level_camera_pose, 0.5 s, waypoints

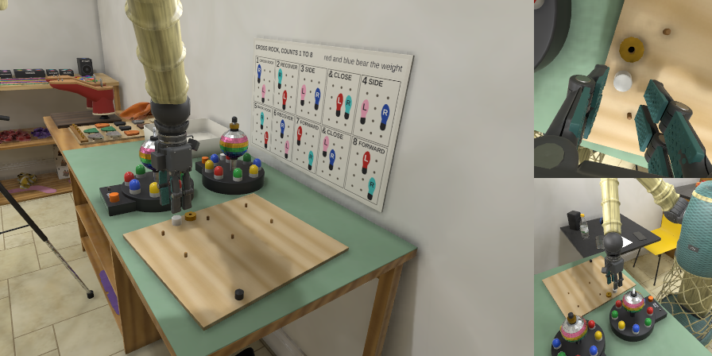R -202 408 792, 0 100 1, 69 1 -72, 41. Camera 1305, 2 39 92, 100 -5 0
R449602448500600501569501428041

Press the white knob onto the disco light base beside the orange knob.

R450613448
